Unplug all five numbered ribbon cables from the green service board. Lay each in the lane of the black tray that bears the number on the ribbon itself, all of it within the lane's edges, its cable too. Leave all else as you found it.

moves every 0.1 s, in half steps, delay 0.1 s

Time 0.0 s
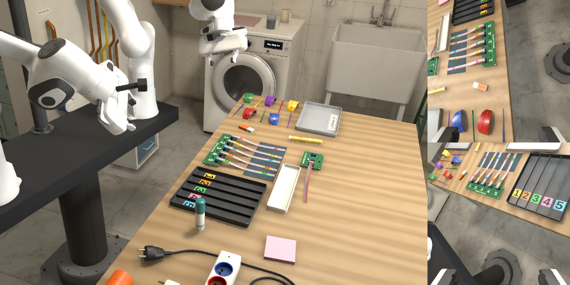C531 R449625504554575537512537408080e320550457 L514628626501580440413530539080e405537659

hold
R512504506498502500500
R528510516494506500500
R554520530490512500500
R578530539486518500460
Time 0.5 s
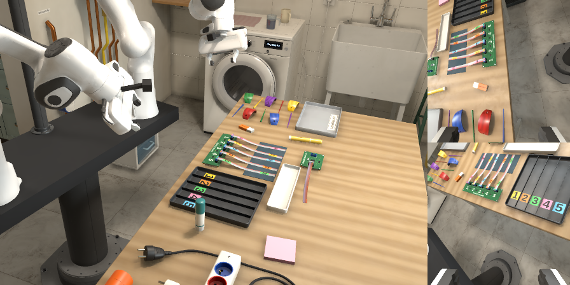C531 R454626506555577533508534406080e324547460 L514628626501580440413530539080e405537659

R580532541486518500460
R562524534488514498460
R548518522490512496500
R546518522492510498460
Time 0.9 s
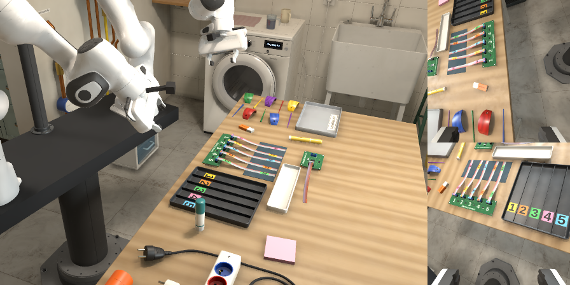C531 R469632514558579519497525403068e347537482 L514628626501580440413530539080e404537659

R540516522492510500471
R526512512
R518506510496504498500
R520498508498504498500
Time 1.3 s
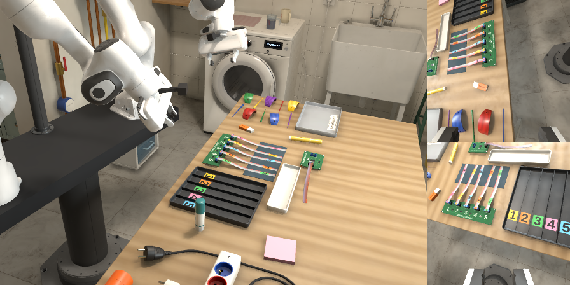C531 R476635518559580512492521403028e356537496 L514628626501580440413530539080e404537659

R522492514498504498500e516504504
R516504508496504498500e522508488
R510516504496504500500e526510478
R510516510496502502500e526512470
